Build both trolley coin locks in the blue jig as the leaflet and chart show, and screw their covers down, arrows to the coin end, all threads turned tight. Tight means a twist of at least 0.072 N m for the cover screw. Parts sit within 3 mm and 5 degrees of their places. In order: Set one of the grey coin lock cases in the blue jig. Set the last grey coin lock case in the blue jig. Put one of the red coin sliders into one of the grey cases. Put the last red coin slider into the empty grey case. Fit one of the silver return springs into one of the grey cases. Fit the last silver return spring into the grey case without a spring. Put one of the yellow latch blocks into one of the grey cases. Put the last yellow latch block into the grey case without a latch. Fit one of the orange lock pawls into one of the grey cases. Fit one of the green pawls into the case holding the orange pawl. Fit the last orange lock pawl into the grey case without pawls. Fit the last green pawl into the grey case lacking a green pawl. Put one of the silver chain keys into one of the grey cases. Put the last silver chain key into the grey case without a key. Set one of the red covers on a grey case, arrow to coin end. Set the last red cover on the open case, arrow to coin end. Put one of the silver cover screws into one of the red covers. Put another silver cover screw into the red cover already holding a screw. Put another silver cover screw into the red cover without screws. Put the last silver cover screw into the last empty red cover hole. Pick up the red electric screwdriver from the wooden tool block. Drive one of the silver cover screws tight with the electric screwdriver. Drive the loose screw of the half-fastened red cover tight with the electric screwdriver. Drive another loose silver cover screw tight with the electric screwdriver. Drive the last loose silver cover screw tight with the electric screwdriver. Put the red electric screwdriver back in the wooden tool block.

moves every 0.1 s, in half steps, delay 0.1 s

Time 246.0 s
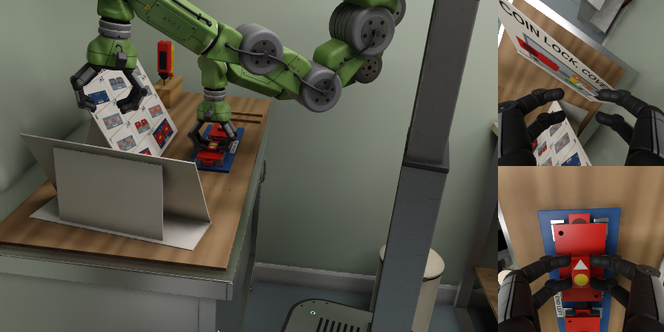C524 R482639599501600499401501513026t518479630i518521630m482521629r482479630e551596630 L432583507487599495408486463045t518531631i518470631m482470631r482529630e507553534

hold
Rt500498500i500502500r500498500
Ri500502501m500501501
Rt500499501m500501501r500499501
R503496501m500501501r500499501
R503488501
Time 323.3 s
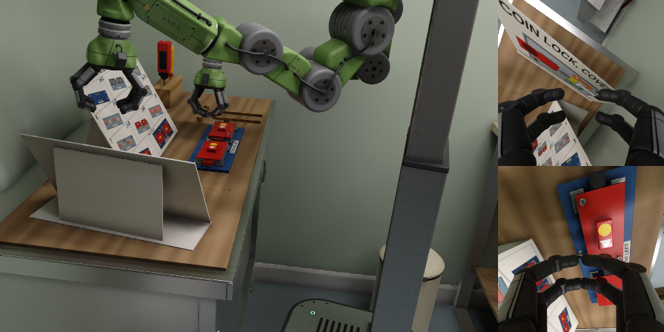C524 R477628628494598482596501474003t518490631i518509631m482506629r482494629e555586645 L432583507487599495408486463045t518531631i518470631m482470631r482529630e507552534

R530498367497470499500
R528500369498472501500
R527500372498474501500
R527504378496476499500
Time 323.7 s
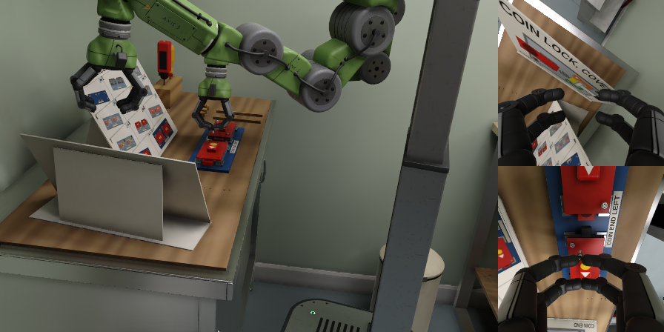C524 R482628604498598481600500492003t518490631i518509631m482506629r482494629e555586637 L432583507487599495408486463045t518531631i518470631m482470631r482529630e507552534

R524512398496480499500
R520520423496486501500
R511526454498492501500
R505526479
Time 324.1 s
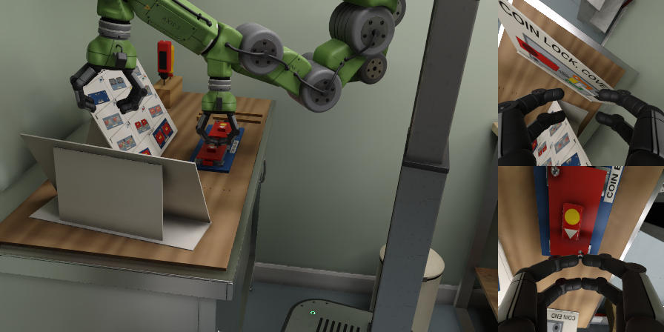C524 R487631581501598480600500508003t518490631i518509631m482506629r482494629e554587627 L432583507487599495408486463045t518531631i518470631m482470631r482529630e507552534

R503518497
hold
hold
hold
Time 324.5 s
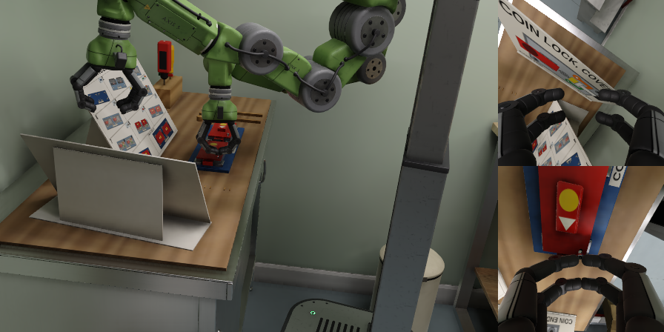C524 R487635580502598480600500508003t518490631i518509631m482506629r482494629e554588627 L432583507487599495408486463045t518531631i518470631m482470631r482529630e507552534

hold
hold
R504498501
R506498500498498501500
hold
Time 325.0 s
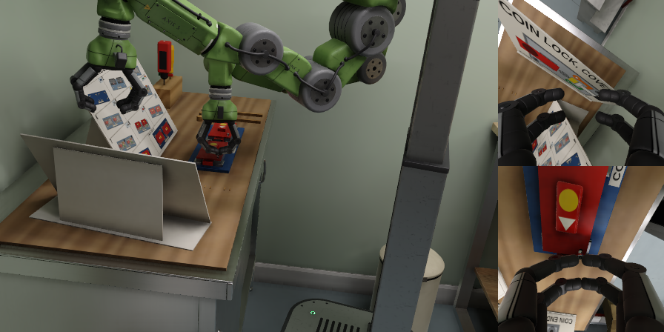C524 R487635580502598479600500508003t518490631i518509631m482506629r482494629e554588627 L432583507487599495408486463045t518531631i518470631m482470631r482529630e507552534

R503502503
hold
R503504501
R503504501
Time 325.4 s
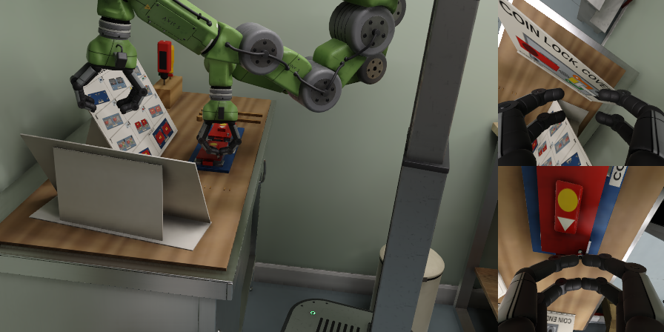C524 R487635580502598479600500509003t518490631i518509631m482506629r482494629e554589628 L432583507487599495408486463045t518531631i518470631m482470631r482529630e507552534

R503504501
hold
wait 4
R505500502
hold
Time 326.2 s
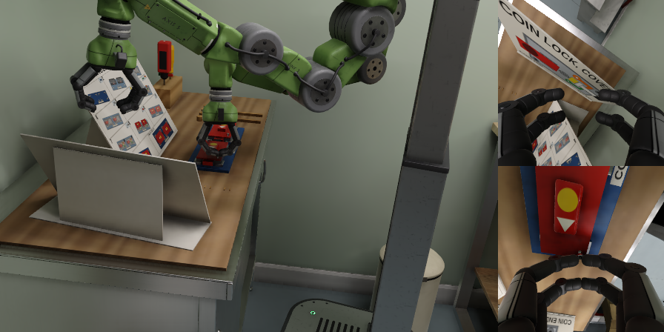C524 R487636580502598479600500509003t518490631i518509631m482506629r482494629e554589628 L432583507487599495408486463045t518531631i518470631m482470631r482529630e507552534

R504500501
R503500501
hold
R503500501
hold
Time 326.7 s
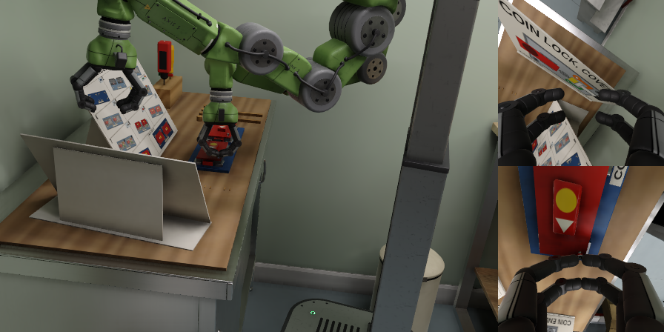C524 R488636580502598479600500509003t518490631i518509631m482506629r482494629e555590628 L432583507487599495408486463045t518531631i518470631m482470631r482529630e507552534

hold
hold
hold
R503500501
R503502501
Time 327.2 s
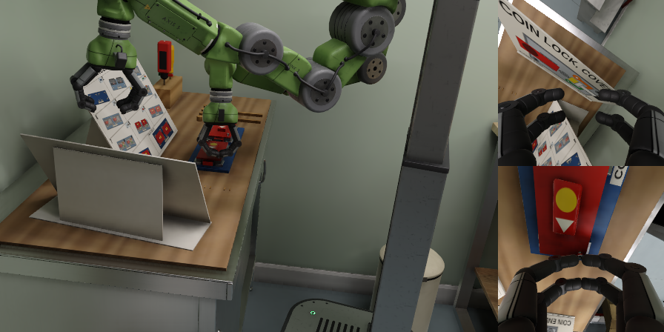C524 R488637580502598479600500509003t518490631i518509631m482506629r482494629e555590628 L432583507487599495408486463045t518531631i518470631m482470631r482529630e507552534

R503502501
R503502501
hold
hold
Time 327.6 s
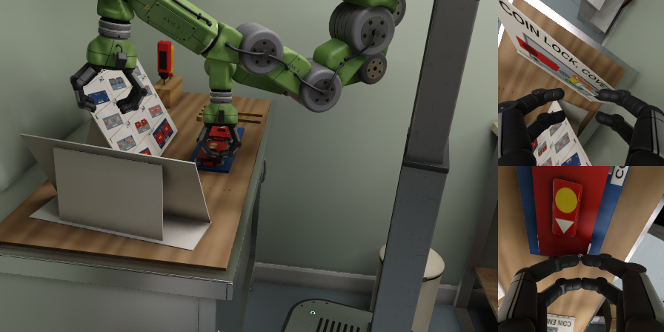C524 R488637580502598479600500509003t518490631i518509631m482506629r482494629e555590628 L432583507487599495408486463045t518531631i518470631m482470631r482529630e507552534

hold
Rt500502498i500497498m500498499r500502499
Rt500499500i500499500m500499500r500501500
Ri500501500m500501500r500499500
Rt500498500i500502500m500502500r500498500
Rt500497500i500503500m500503499r500497499
Rt500496500i500504500m500503500r500497500
Ri500504500m500506501r500494501
hold
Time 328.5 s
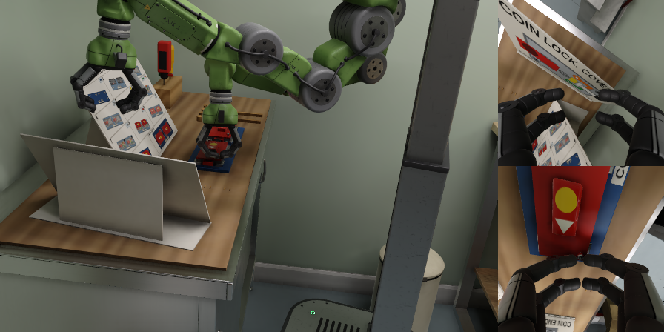C524 R488637580502598479600500509010t518486631i518512631m482510629r482491629e555590628 L432583507487599495408486463045t518531631i518470631m482470631r482529630e507552534

hold
hold
R503496501
R503490501r500499500
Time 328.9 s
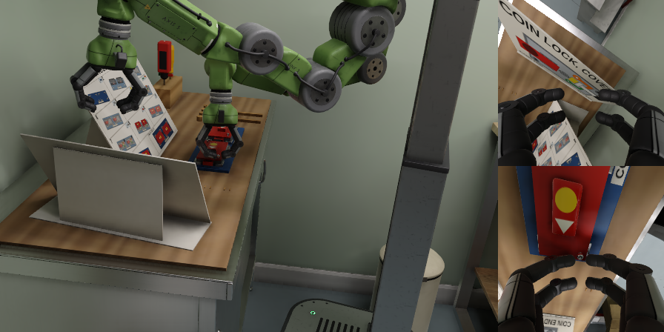C524 R488637580502598479600500509013t518485631i518514631m482514630r482486630e555590628 L432583507487599495408486463045t518531631i518470631m482470631r482529630e507552534

R503482501
R503474501
R503470501
R503468501
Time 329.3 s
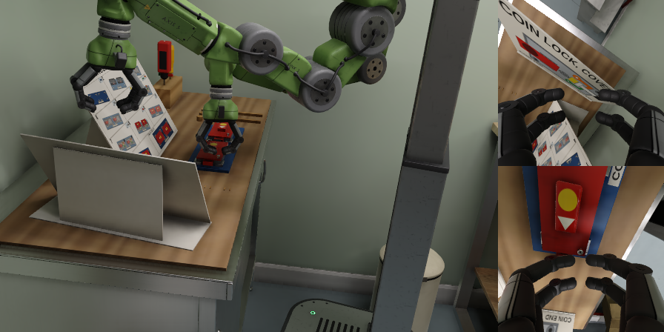C524 R488633580502598479600500509013t518485631i518514631m482514630r482486630e554589628 L432583507487599495408486463045t518531631i518470631m482470631r482529630e507552534

R505476502
hold
hold
R503500501
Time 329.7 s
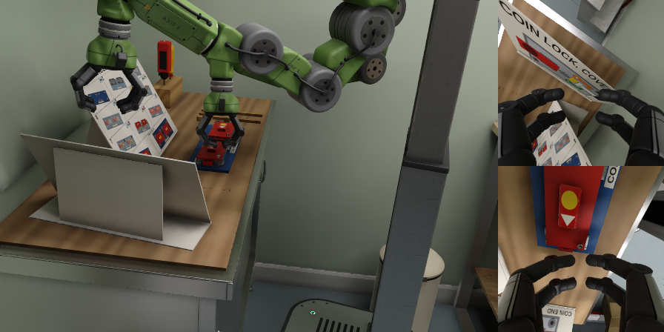C524 R488630580502598479600500509013t518485631i518514631m482514630r482486630e554587627 L432583507487599495408486463045t518531631i518470631m482470631r482529630e507552534

hold
Rt500498502i500502502m500503503r500498503
R503498501t500486511i500515511m500515512r500486512
Rt500465518i500536518m500537518r500464518
Rt500451514i500549514m500549514r500451514
Rt500456505i500545505m500545505r500455505
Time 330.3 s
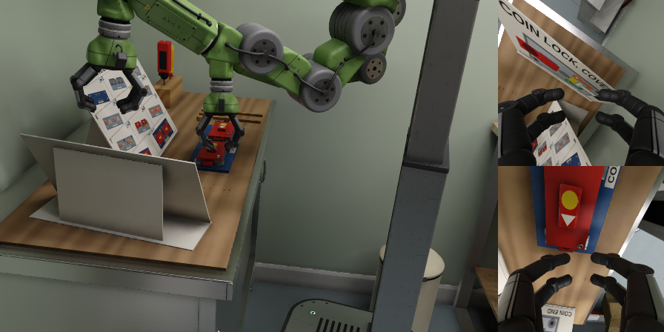C524 R488630580502598479600500509058t518463646i518536646m482536646r482464646e554586627 L432583507487599495408486463045t518531631i518470631m482470631r482529630e507552534

Rt500472498i500529498m500528498r500471498
Rm500513497
Rt500496499
hold
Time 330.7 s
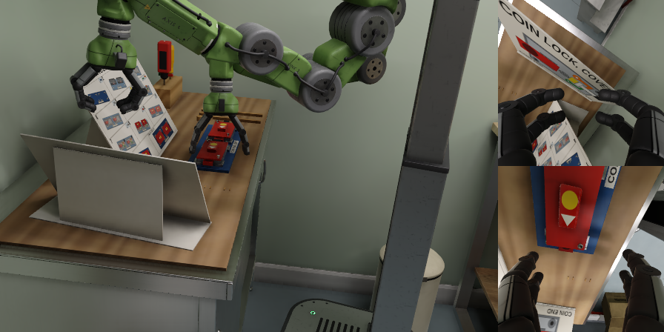C524 R488630580502598479600500509126t518427647i518573647m482572647r482428647e554586627 L432583507487599495408486463045t518531631i518470631m482470631r482529630e507552534

R501490504501502502500t500511500i500495500m500495500r500505500
R500474506503506501500t500513500i500489500m500489500r500511500
R500450513503510501500i500489500m500488500r500512500
R498428518503514501500t500507499i500490499m500489499r500511499
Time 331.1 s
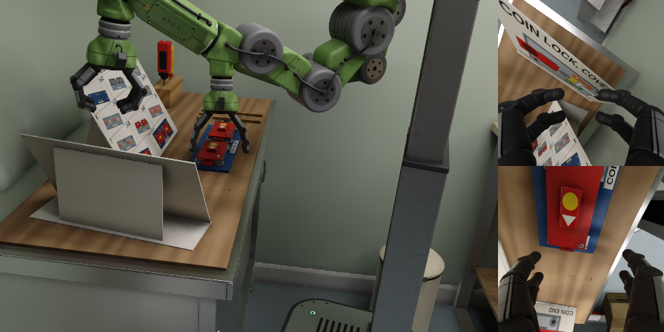C524 R487627580501598480600501506113t518437647i518566647m482566647r482434647e554584627 L432583507487599495408486463045t518531631i518470631m482470631r482529630e507552534

R496406525503520501500t500506500i500490500m500489500r500511500
R495388529503528503500t500505500i500489500m500488500r500511500
R494378536504532505500t500505500i500489500m500488500r500512500
R492380545506536504500t500506500i500489500m500488500r500512500
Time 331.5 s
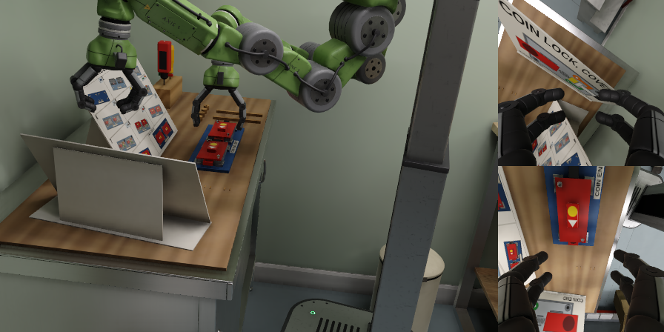C524 R486607585496598482599503490094t518444647i518554647m482552647r482447647e553574628 L432583507487599495408486463045t518531631i518470631m482470631r482529630e507552534

R486396564503538503500t500507500i500489500m500488500r500512500
R476422589502540506500t500508500i500489500m500495500r500505500
R469454612502542506500t500508500i500496500m500495500r500505500
R469480623502544506500t500509500i500495500m500497500r500503500
